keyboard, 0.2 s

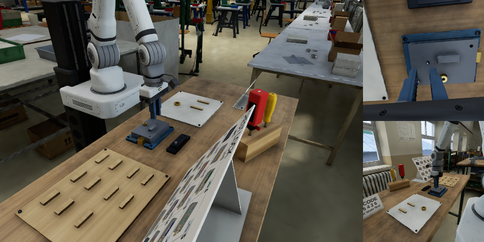R -85 424 747, 2 100 3, -49 3 -87, 19. Base. Camera 490, 1 52 86, 100 -2 0

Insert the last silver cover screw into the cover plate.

> d28 s38 z5
